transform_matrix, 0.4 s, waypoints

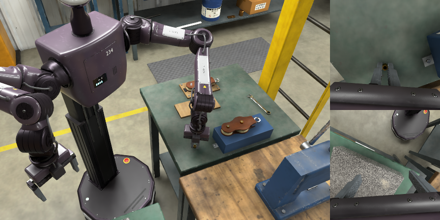R 331 -391 322, 0 0 -100, 0 100 0, 110. L 470 172 13, 0 0 -100, 88 47 0, 12. Base. Camera 834 -521 1058, -43 55 -72, 79 61 0
right matrix: -1.000 -0.001 -0.003 0.331 -0.001 1.000 0.002 -0.391 0.003 0.002 -1.000 0.322; gripper: 0.110
left matrix: -0.472 0.882 -0.004 0.470 0.882 0.472 0.001 0.172 0.003 -0.003 -1.000 0.013; gripper: 0.012
base: 0.000 0.000 0.000

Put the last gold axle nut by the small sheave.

right matrix: -1.000 -0.001 -0.002 0.331 -0.001 1.000 0.001 -0.390 0.002 0.001 -1.000 0.322
left matrix: -0.683 0.731 0.000 0.458 0.731 0.683 0.000 0.187 0.000 0.000 -1.000 0.079; gripper: 0.001
